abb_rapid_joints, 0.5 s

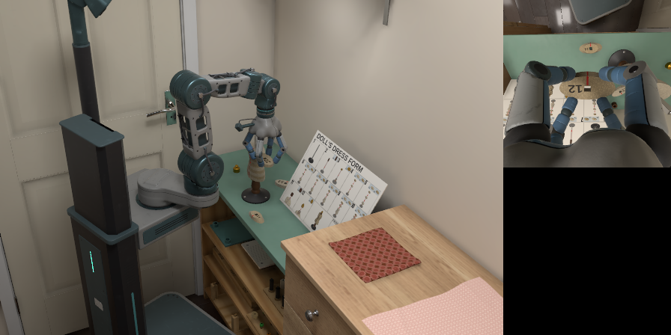R joints 70 -62 -13 122 0 70 -33, 373 -193 251, 0 0 -100, 91 42 0, 58, tips 0 -38 157, 39 0 157, 0 38 158, -38 0 157. Torso joints 558. Base. Camera -1000 -1467 1300, 62 60 -50, 70 -71 0
MoveAbsJ [70.0,-62.0,-13.0,122.4,0.4,70.4,-32.9], vmax, fine, tool0;
g_MoveTo 57.5;
Set_thumb [0.0,-38.3,157.0];
Set_index [38.5,0.0,157.0];
Set_middle [0.0,38.2,157.6];
Set_ring [-37.7,0.0,157.4];
Set_torso [558.1];
Set_base [0.0,0.0,0.0];

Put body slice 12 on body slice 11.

MoveAbsJ [53.6,-61.6,-9.0,107.2,1.1,81.7,-18.1], vmax, fine, tool0;
g_MoveTo 42.9;
Set_thumb [0.0,-32.8,156.3];
Set_index [29.3,0.0,155.2];
Set_middle [0.0,28.8,154.9];
Set_ring [-28.4,0.0,154.7];
